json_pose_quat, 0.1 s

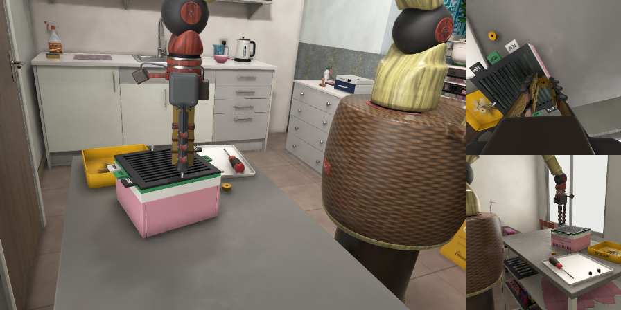R 582 219 165, 0 0 -100, -11 99 0, 25. Camera 510 848 434, -4 -93 -37, -100 2 7
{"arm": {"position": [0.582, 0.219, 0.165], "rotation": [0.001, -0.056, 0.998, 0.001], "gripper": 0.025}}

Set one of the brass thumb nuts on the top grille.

{"arm": {"position": [0.582, 0.219, 0.163], "gripper": 0.022}}
